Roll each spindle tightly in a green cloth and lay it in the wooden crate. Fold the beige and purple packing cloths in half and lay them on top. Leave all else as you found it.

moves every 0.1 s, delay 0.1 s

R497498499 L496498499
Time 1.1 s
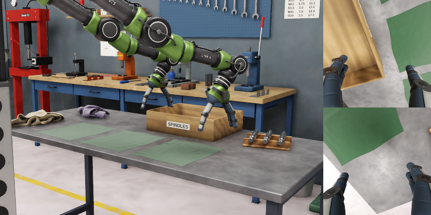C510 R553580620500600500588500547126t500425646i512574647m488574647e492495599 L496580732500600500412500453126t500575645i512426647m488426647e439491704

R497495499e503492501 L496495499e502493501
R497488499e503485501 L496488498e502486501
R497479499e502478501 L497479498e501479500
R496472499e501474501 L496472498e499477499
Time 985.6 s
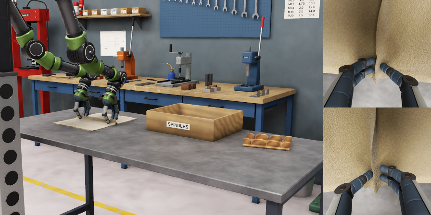C510 R435608776501600501557498582012t500483645i512513647m488511647e409517719 L391608807501600502444502417010t500514646i512488647m488486647e337515775

Rt500504500i500495500m500494500 Lt500494499i500507499m500505500
Rt500505500i500494500m500494500 Lt500494499m500505500
R499502498t500501499i500494499m500493499 Lt500499499i500506500m500506500
Rt500501499i500493499m500497499 Lt500499499i500502499m500506499
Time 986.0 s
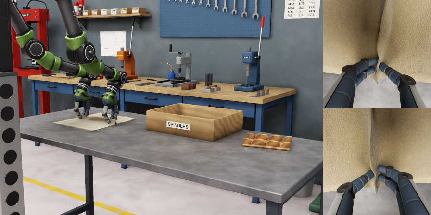C510 R435608776501600501557498582005t500486646i512509647m488507648e409517719 L391608807501600502444502417005t500512646i512491647m488489647e337515775

Ri500493499 Lt500493497i500505498m500504498
Ri500498499m500496498 Lt500485494i500510495m500509496
Rt500510496i500493496m500491496 Lt500478490i500515493m500514493
Rt500518492i500488493m500485493 Lt500477489i500517492m500516493
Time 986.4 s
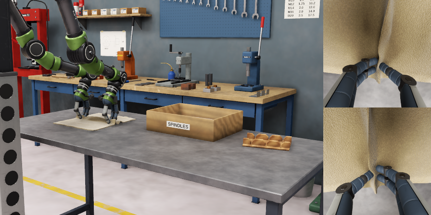C510 R435608776502600502557498582004t500484646i512506648m488506647e409517719 L391608807501600502444502417003t500512646i512493647m488491647e337515775

Rt500522490i500484492m500482492 Lt500478489
Rm500483492 Lm500515493
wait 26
R499498499502500499500 L499498499502501499500
R499493499504500498500 L498493499504501498500
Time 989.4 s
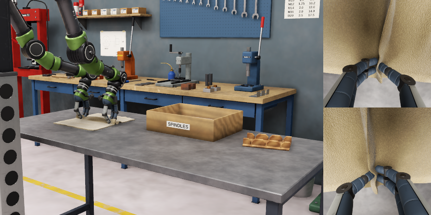C510 R435608776501600501557498582000t500487645i512505646m488503646e409517719 L391608807501600502444502417001t500511646i512493647m488492646e337515775

R499485498506501496500 L498486499506501496500
R499478498508501494500 L498479499508501494500
R498472499510501493500 L498472499510501493500
R498469500512501492500 L498469500512501492500
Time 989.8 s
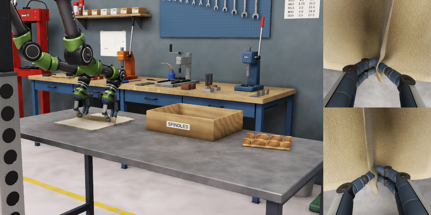C510 R435605776505600507557492582000t500487645i512505646m488503647e406520713 L391605807505600507443508418001t500510646i512493647m488492646e332518771

R499467501512501491500 L498467502513501491500
R500467502512500491500 L499467503513501491500
R500467503512500491500 L500467504512500491500
R500467504512500491500 L500467504512500492500
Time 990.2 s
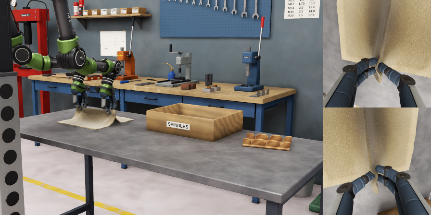C510 R435596777513597518556478579000t500487644i512505647m488504647e400523703 L391596808513597518444523420001t500510645i512492647m488492646e322522763

R500467505512500491500 L500467505512500492500
R501467506512500492500 L500467506511500492500
R501467507511500493500 L502467508511500492500
R501467509510501493500 L502467509510501493500
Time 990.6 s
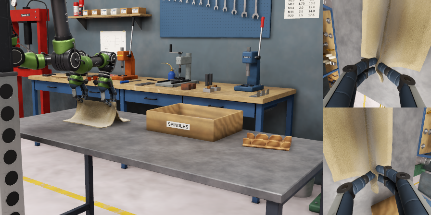C510 R435584779523592532553460575000t500488644i512505647m488504647e396524695 L392584810523592533447540425001t500510645i512492647m488492646e315524758

R501467509509501493500 L503467510510501493500
R502467510509501493500 L503467511509501493500
R503466511509501493500 L503466512509501493500
R503467511509501494500 L503467512509501494500
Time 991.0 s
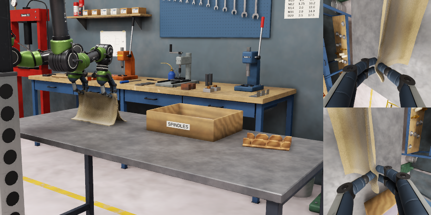C510 R436573782531586542550448570000t500488644i512505647m488504647e395524692 L393573813531585542450552431001t500510645i512492647m488492647e312524756

R503467512509501494500 L503467513509500494500
R503468513508500494500 L504468514508500494500
R504468515508500494500 L504468515508500494500
R505469516507500495500 L505469517508500495500
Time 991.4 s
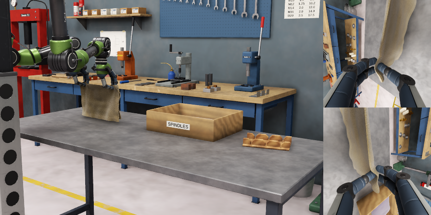C510 R437562787537579549547439564000t500488644i512505647m488504647e394524691 L394562818537579550454562436001t500509645i512492648m488491647e311524755

R505469517507500495500 L505469517507500495500
R505469517507500495500 L505469517507500495500
R505469517507500495500 L505469517507500495500
R505470517507500495500 L505470517507500495500
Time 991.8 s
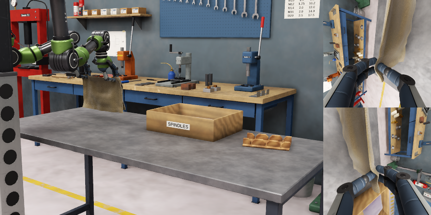C510 R439552792541573555543431559000t500488644i512506647m488504647e395524694 L396552824541572555457569442001t500509645i512492648m488491647e312524757

R505471516507500495500 L505471516507500496500
R505474515506500495500 L504474514506500496500
R504478511505500496500 L503478512505500497500
R503483508 L503483509504500497500
